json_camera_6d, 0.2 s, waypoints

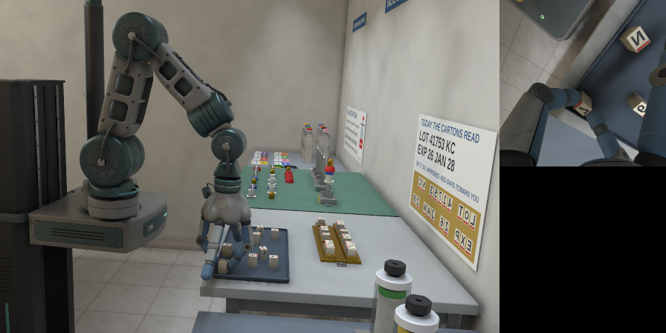R -58 210 1011, -6 98 16, 97 9 -22, 18, tips 0 -18 158, 124 0 139, 0 19 157, -124 0 138. Base. Camera 437, 5 -98 -19
{"arm": {"position": [-0.058, 0.210, 1.011], "rotation": [0.228, -0.146, 0.963, 0.972, 0.093, -0.216], "gripper": 0.018, "thumb": [0.000, -0.018, 0.158], "index": [0.124, 0.000, 0.139], "middle": [0.000, 0.019, 0.157], "ring": [-0.124, 0.000, 0.138]}, "base": [0.000, 0.000, 0.000]}

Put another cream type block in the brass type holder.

{"arm": {"position": [-0.058, 0.207, 1.011], "rotation": [0.228, -0.146, 0.963, 0.972, 0.092, -0.216], "gripper": 0.013, "thumb": [0.000, -0.017, 0.157], "index": [0.124, 0.000, 0.138], "middle": [0.000, 0.018, 0.157], "ring": [-0.124, 0.000, 0.138]}, "base": [0.000, 0.000, 0.000]}
